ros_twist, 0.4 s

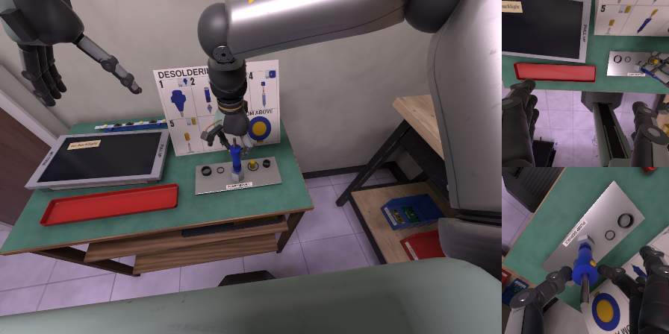R 500 -5 159, 0 0 -100, 66 75 0, 34, tips 0 -27 145, 23 79 145, 0 25 146, -23 78 144. L 498 257 371, 0 0 -100, 0 -100 0, 126, tips 0 76 145, 23 -74 147, 0 -74 147, -23 -74 147. Camera 128 -7 580, 58 -7 -81, -11 -99 0

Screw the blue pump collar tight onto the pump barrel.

right_twist: {linear: {x: 0.000, y: -0.001, z: 0.002}, angular: {x: 0.00, y: 0.01, z: 1.95}}
right_gripper: {position: 0.046}
right_thumb: {thumb_x: 0.000, thumb_y: -0.002, thumb_z: 0.000}
right_index: {index_x: 0.000, index_y: 0.043, index_z: -0.028}
right_middle: {middle_x: 0.000, middle_y: 0.006, middle_z: 0.000}
right_ring: {ring_x: 0.000, ring_y: 0.040, ring_z: -0.025}
left_twist: {linear: {x: 0.000, y: 0.000, z: 0.000}, angular: {x: 0.00, y: 0.00, z: 0.00}}
left_gripper: {position: 0.126}
left_thumb: {thumb_x: 0.000, thumb_y: 0.000, thumb_z: 0.000}
left_index: {index_x: 0.000, index_y: 0.000, index_z: 0.000}
left_middle: {middle_x: 0.000, middle_y: 0.000, middle_z: 0.000}
left_ring: {ring_x: 0.000, ring_y: 0.000, ring_z: 0.000}
